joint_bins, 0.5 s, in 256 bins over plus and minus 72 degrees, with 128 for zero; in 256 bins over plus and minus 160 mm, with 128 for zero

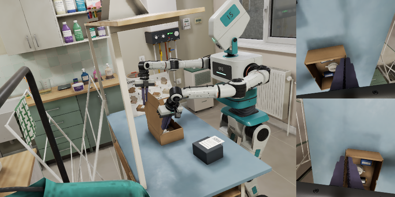R joints 95 18 -76 47 87 -91 -57, 657 -155 188, 17 17 -97, -98 8 -16, 9. L joints 94 29 -90 50 114 -75 -69, 660 166 151, 17 -46 -87, 99 8 14, 2. Torso joints 391. Base. Camera 1037 1250 773, -26 -90 -36, -93 33 -15

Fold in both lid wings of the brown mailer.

124 141 130 165 119 132 215 0 139 150 109 192 91 165 241 0 128 128 128 128
